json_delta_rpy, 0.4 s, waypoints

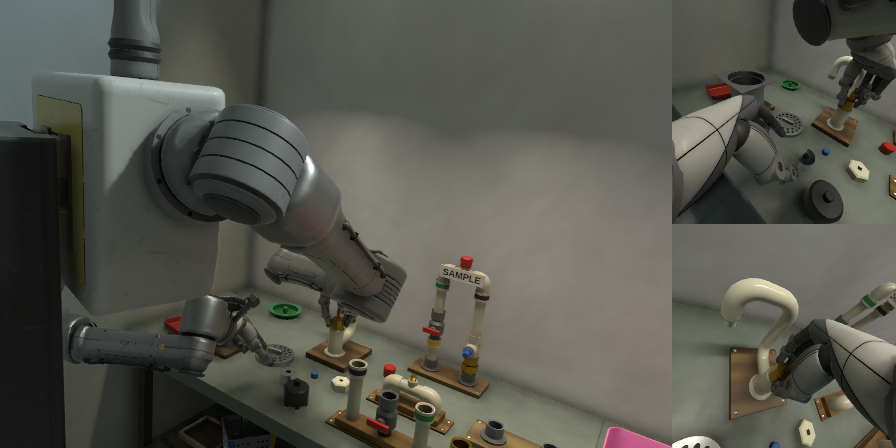R 612 155 107, 3 0 -100, 94 -34 2, 27, tips 15 28 134, 25 72 135, 7 71 135, -11 44 71. L 388 138 90, 63 -23 -74, -34 -94 0, 33, tips 13 -17 134, 16 -84 135, 6 -47 80, -11 -44 71. Base. Camera -203 -706 633, 65 72 -23, 75 -65 9

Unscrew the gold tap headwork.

{"right": {"rotation": {"roll": -0.2, "pitch": 1.7, "yaw": 29.5}, "grip": 0.25, "thumb": {"thumb_x": 0.0, "thumb_y": -1.0, "thumb_z": -0.2}, "index": {"index_x": 0.1, "index_y": -7.3, "index_z": 0.7}, "middle": {"middle_x": 0.9, "middle_y": 0.9, "middle_z": -0.3}, "ring": {"ring_x": 0.0, "ring_y": 0.0, "ring_z": -1.1}}, "left": {"position": {"x": 0.0, "y": -0.1, "z": -0.1}, "rotation": {"roll": 0.2, "pitch": 0.1, "yaw": -0.2}, "grip": 0.31, "thumb": {"thumb_x": 0.2, "thumb_y": 0.7, "thumb_z": 0.0}, "middle": {"middle_x": -0.2, "middle_y": 0.5, "middle_z": -0.6}, "ring": {"ring_x": 0.0, "ring_y": 0.2, "ring_z": -0.6}}, "base": {"forward": 0.0, "left": 0.6, "turn_left": 0.0}}
